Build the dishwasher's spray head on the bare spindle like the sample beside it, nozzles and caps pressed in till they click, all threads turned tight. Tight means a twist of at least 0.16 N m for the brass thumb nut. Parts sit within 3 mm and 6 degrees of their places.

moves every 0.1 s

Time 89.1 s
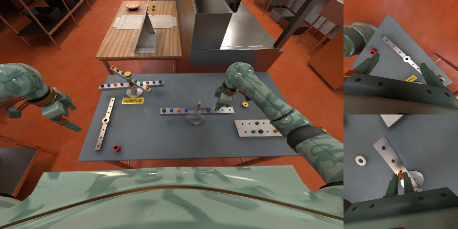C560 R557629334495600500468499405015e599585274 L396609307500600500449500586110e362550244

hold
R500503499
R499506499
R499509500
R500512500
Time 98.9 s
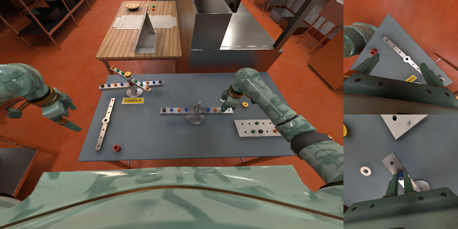C559 R567636335495600500467499405015e602587270 L396610307500600501449499586110e362550244

R500515498
R500513498
hold
hold
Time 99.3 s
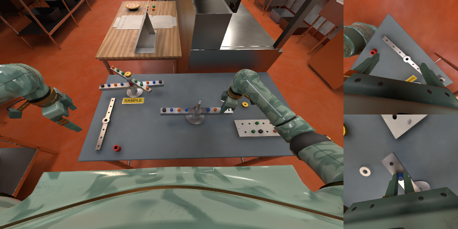C559 R567637335495600501467499405015e602587270 L396610307500600500449499586110e362550244

hold
R500512498
R500513498
R500513498
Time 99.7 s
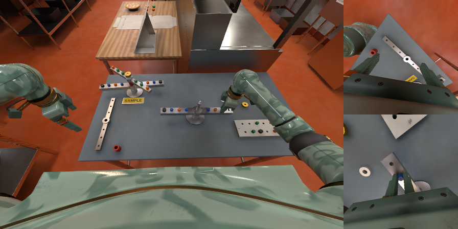C559 R567637335495600501467499406016e601587270 L396610307500600501449499586110e362550244

hold
hold
hold
hold
R500506498499500498500
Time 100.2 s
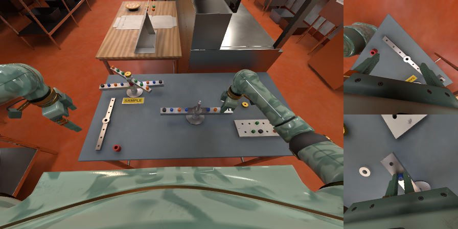C559 R567638335495600501467499406015e601587270 L396610307500600501449499586110e362550244

R500501498499500496500
R500496498500500496500
R500493499500500497515
R500494499
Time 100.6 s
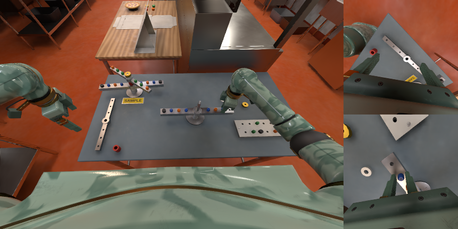C560 R567635334500600500467500406030e601586270 L396609307500600500449500586110e362550244

hold
hold
hold
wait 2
R500489500
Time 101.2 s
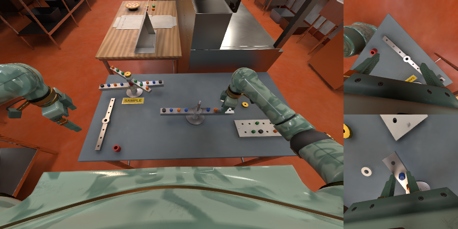C560 R567635334500600500467500406030e601586270 L396610307500600500449499586110e362550244

R502480498500500500503
R517480491e517491493
R533486483e526490480
R544498477e530490470
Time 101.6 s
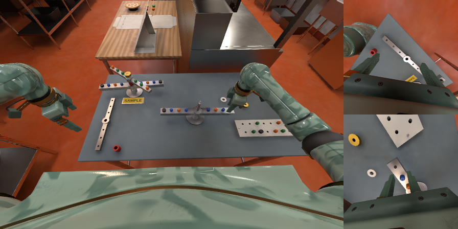C560 R574628330500600500467500406033e609582267 L396610307500600500449500586110e362549244

R548508475e528491465
R547514475e524492464
R547516476e521491465
R547517476500500499500
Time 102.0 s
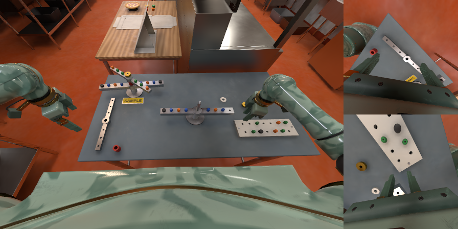C560 R594633320499600500467500406033e619578252 L396610307500600500449500586110e362550244

R546518476
R544518477
R539517480
R529512485e505496484
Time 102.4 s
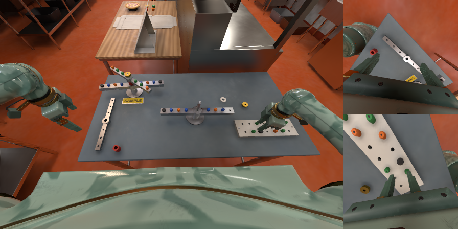C560 R612641310500600500467500406033e625573240 L396609307500600500449500586110e361550244

R518507490
R508504495
R502501499
hold
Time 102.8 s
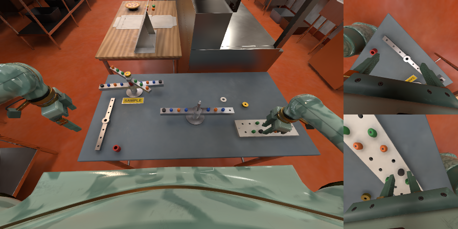C560 R617643307500600500467500406033e626572237 L396609307500600500449499586110e361549244

R500499500500499500500
hold
hold
hold
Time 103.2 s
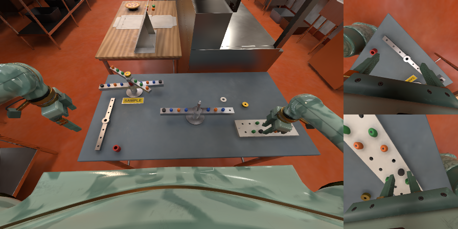C560 R617643307500600500468500405033e626572237 L396609307500600500449499586110e361549244

R499507500
R499514499
R499516499
R500513499
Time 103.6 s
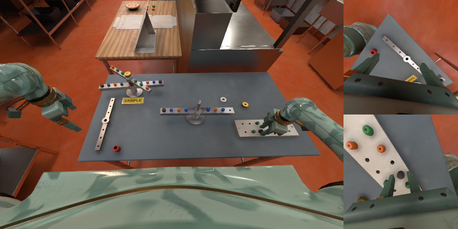C560 R617648307500600500468500405033e624575237 L396609307500600500449500586110e361549244

R500507500
R500502500
hold
hold
R500499500500500500466
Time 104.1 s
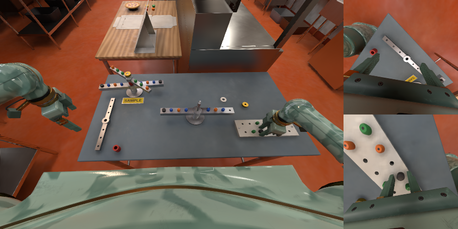C560 R617649307500600500468500405033e623576237 L396609307500600500449499586110e361549244

hold
hold
hold
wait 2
R500492500
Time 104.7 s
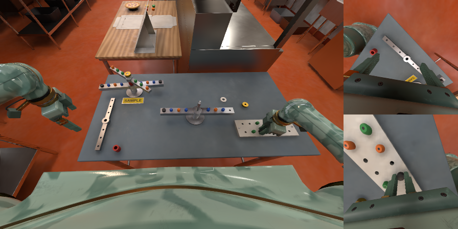C560 R617649307500600500468500405019e623576237 L396609307500600500449500586110e361549244

R498482501
R489473506
R479470513
R469473520500501501500
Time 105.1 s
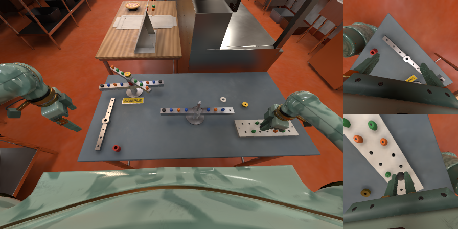C560 R613639310500600500468500405019e626572240 L396609307500600500449499586110e361549244

R463479524500501502500
R460484526500500502500
R460487526500500502500e480516532
R459490527500500502500
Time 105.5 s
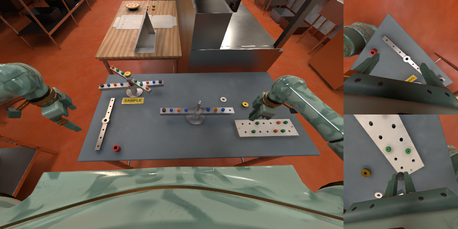C560 R596632321498600500467499406019e620577252 L396609307500600500449499586110e361549244

R459492526500500502500
R463494524
R467496522500500502500
R476499516
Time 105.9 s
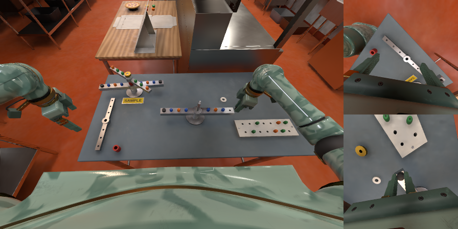C560 R580629332496600499467498406019e611581265 L396609307500600500449499586110e362550244

R486501509
R494501503
hold
hold
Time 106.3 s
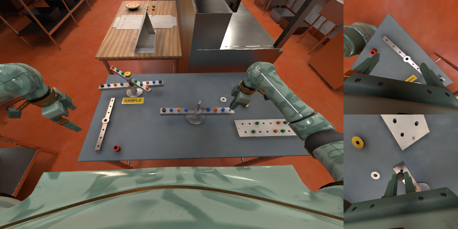C560 R576629334495600500467498406019e608582268 L396609307500600500449500586110e362550244

hold
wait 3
R500502498
R500506496
R501510497
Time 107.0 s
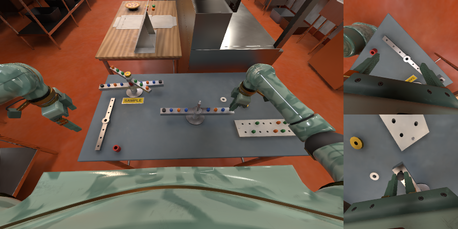C560 R576631334495600500467498406019e608582267 L396609307500600500449500586110e362549244

R501513498
R500515499
R500514500
R500514500e493509497
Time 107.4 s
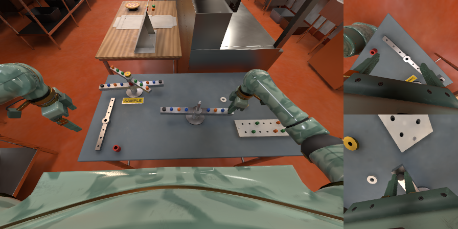C560 R577637334495600500467498405019e606584266 L396609307500600500449499586110e362550244

R499514500
R499514499
hold
hold
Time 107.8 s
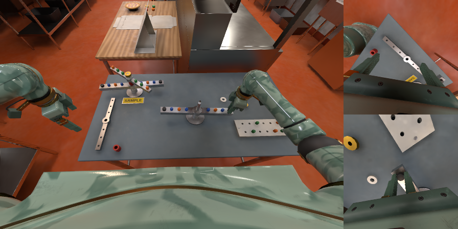C559 R577638335495600501467499406019e605586267 L396609307500600501449499586110e362550244

hold
hold
R500506499499499498500
R499500499499499497500
R499496500500499497500
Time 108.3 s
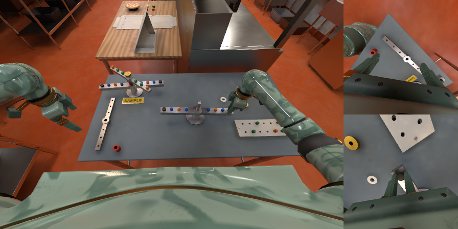C560 R577637334498600500468499405019e605585267 L396609307500600500449500586110e362549244

R499493500500499497500
R499493500
R500497500500500500515
hold
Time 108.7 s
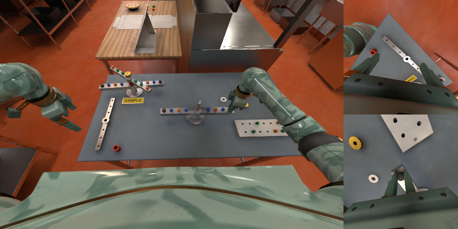C560 R576635334500600500469500405028e605585268 L396609307500600500449499586110e362549244

R500500500
hold
hold
hold
R500489500 L506505496500500500460
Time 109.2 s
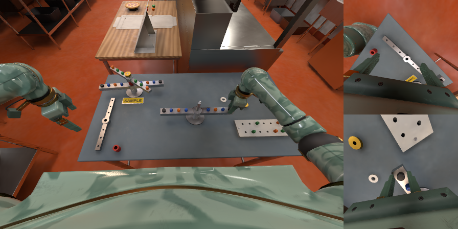C560 R576635334500600500468500405034e605585268 L396609307500600500449499586110e362549244

R501477498 L513511492500500500460
R508466489 L522518486500500500460
R517461479 L530524481500500500479
R524463470 L534527479
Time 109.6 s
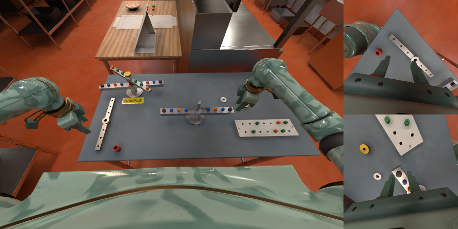C560 R581620328500600500468500405034e613577266 L407618300500600500449499586056e362553244

R529469464e535471469 L535529478
R529476463e532471465 L534528479
R527481465e529468465 L534528479
R521487473e521473472 L531526481499500499500
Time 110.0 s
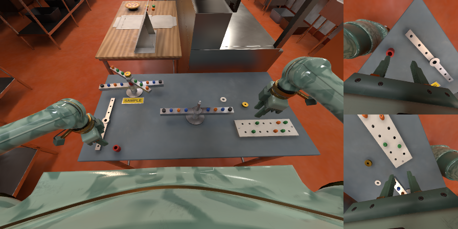C560 R593611313500600500468500405034e627565252 L421631291500600500449500586056e366564245

R514491483 L528523483
R506496492 L520516488
R502499497 L512510493
L505505496
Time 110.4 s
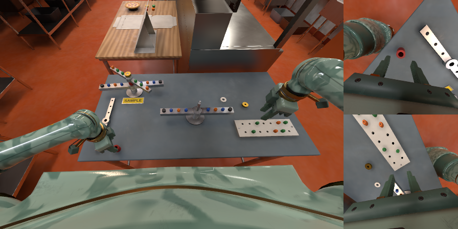C560 R595609310500600500468500405034e630559247 L429637287500600500449500586056e370572246

hold
hold
L500499500
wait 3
L498506500
